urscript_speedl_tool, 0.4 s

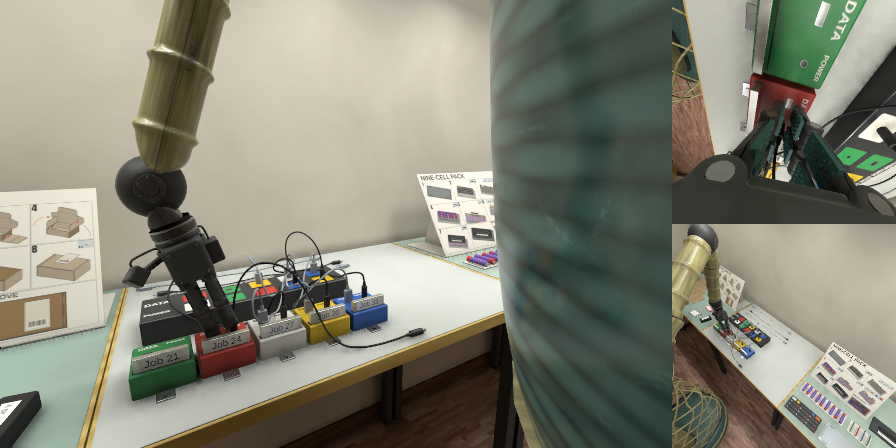R -197 251 478, 27 95 13, -48 1 88, 11. Base. Camera 1096, 0 20 98, 100 2 0

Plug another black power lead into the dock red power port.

speedl(in_tool([-0.001, 0.001, 0.005, 0.00, 0.00, 0.00]), a=5)
rq_move(203)
set_base([0.000, 0.000, 0.000])
